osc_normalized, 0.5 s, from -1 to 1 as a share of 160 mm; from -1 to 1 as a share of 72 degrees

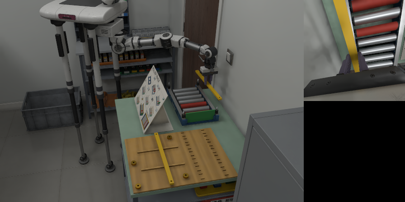R 925 -86 178, -1 -1 -100, -84 -55 1, 21. Base. Camera 1167 -1866 1169, -29 79 -54, 94 33 -2

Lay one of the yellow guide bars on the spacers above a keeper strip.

[0.007, 0.009, -0.213, -0.001, -0.006, -0.031, 0.77, 0.000, 0.000, 0.000]
